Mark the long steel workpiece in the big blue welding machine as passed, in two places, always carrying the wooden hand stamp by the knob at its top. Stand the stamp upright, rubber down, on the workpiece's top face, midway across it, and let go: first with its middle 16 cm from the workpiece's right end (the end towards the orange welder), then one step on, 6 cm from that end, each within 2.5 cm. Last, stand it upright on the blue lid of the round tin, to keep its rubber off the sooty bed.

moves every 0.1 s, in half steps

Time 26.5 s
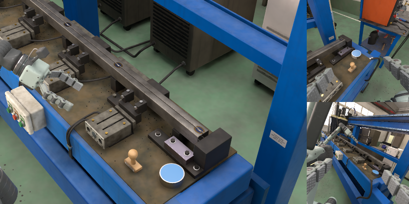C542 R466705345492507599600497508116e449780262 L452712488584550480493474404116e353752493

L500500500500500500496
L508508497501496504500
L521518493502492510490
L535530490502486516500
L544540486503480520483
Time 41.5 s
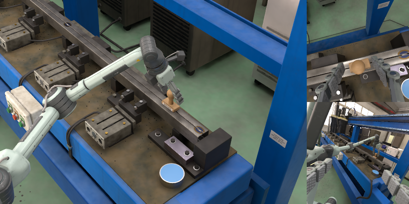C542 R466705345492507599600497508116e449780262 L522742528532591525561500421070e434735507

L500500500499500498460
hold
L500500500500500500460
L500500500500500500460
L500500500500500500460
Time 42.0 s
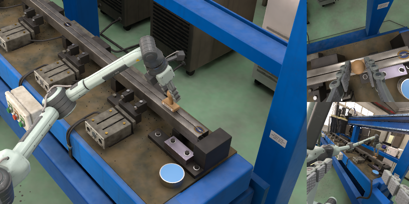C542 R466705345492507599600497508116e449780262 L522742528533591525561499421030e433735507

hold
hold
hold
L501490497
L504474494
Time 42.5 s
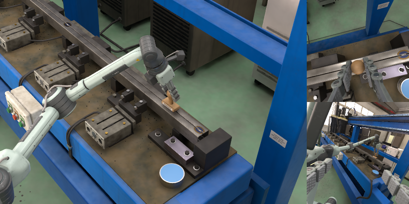C542 R466705345492507599600497508116e448780262 L523741528533591525561499421029e434735507

L518466479
L536472457
L550484439
L560498430
L554514438
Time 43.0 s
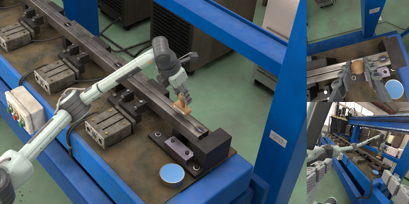C542 R466705345492507599600497508116e449780262 L533736515532591525561500421029e447734501

L538528457
L521532475
L507524491
L499514498500502500540
L498506501500502500540
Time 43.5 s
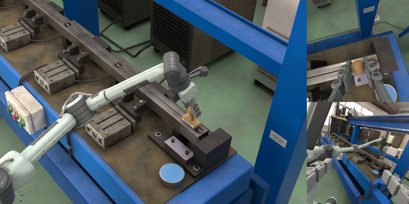C542 R466705345492507599600497508116e448780262 L539742509533591525561500421029e450736499

L500502500498500501540
L500502500498500501540
L500502500500500500540
L500502500500500500540
L500502500500500500540
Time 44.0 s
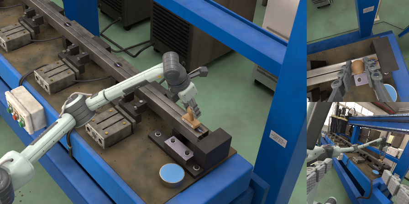C542 R466705345492507599600497508116e448780262 L539742509533591525561500420029e450736499

L500502500500500500540
L501500502500500500536
hold
hold
hold
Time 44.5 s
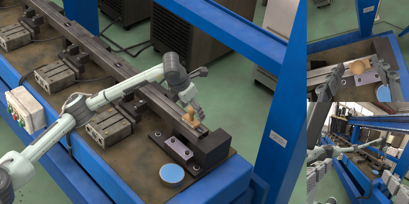C542 R466705345492507599600497508116e449780262 L539742509533591525561500420070e450736499

hold
hold
L500500500500500500460
L500500500500500500460
L500500500500500500460
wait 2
L500500500500500500460
L500500500500500500460
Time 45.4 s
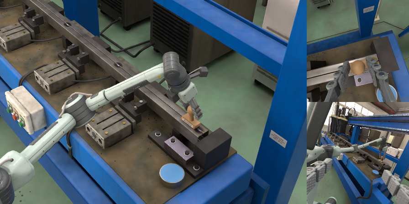C542 R466705345492507599600497508116e448780262 L539742509533591525561500420036e450736499

L500500500500500500460
L500500500500498500470
hold
L499490498500502500500
L499474496
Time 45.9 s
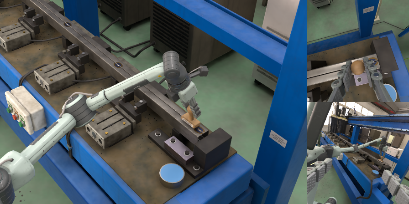C542 R466705345492507599600497508116e448780262 L539741509533591525560500420028e450736499

L492464484500502500500
L484462461500504500500e499484498
L476472440500506500500e489478506
L468490429e481482511
L466508423498504501500e479494512
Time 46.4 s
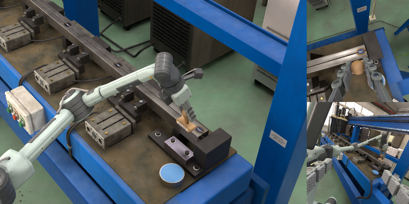C542 R466705345492507599600497508116e448779262 L532734494534591524558500418028e449731500

L466522423498506501500e481508511
L470536428499506503500e483514511
L472550434499506503500
L477560447498506501500
L483564459496506501500
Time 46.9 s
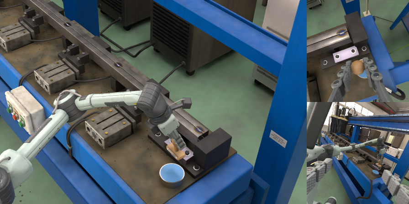C542 R466705345492507599600497508116e448780262 L525747477536591522553500415028e443735503

L488558472
L491546480499504503500
L494528489
L499512496
hold
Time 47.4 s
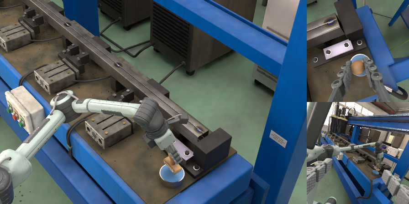C542 R466705345492507599600497508116e448780262 L523755473535591521551500414028e440737505

hold
hold
L500510500
L500522500
L500528500
L500528500
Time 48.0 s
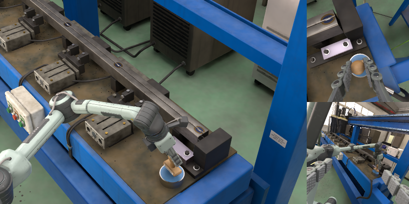C542 R466705345492507599600497508116e448780262 L523759473535591521551500414028e438738505

L500522500
L500514500499500498534
hold
hold
hold
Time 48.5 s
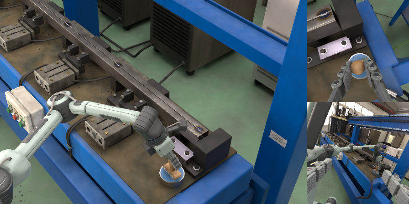C542 R466705345492507599600497508116e448780262 L523763473536591521551499414030e437738506

hold
hold
hold
hold
hold
hold
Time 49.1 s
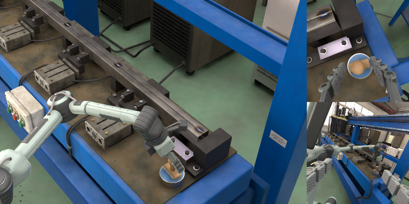C542 R466705345492507599600497508116e448780262 L523763473536591521551499414062e437738506

L492480495500500500509
L484458491501500502523
L476440487499500503500
L473432484498500505535
L473428484498500505500e523478487
